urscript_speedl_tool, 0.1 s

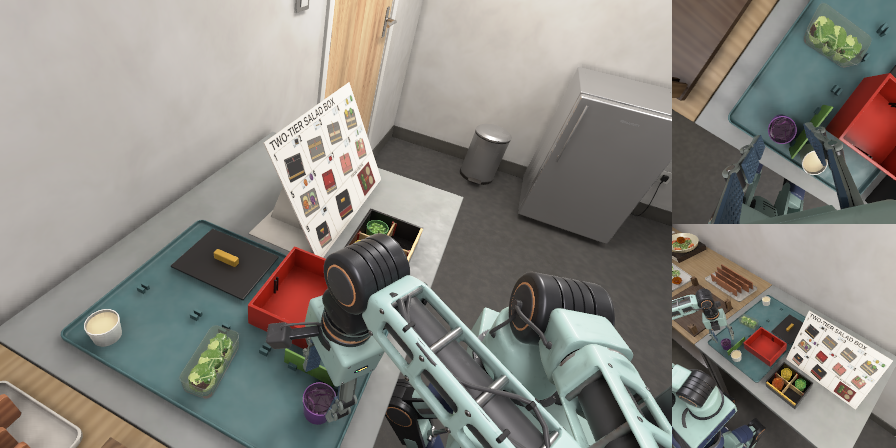R 52 573 303, -6 99 9, -46 -10 88, 70. Base. Camera 663, 8 64 76, 99 -12 0

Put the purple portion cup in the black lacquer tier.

speedl(in_tool([0.001, -0.003, 0.086, 0.00, 0.00, 0.00]), a=5)
rq_move(125)
set_base([0.000, 0.000, 0.00])
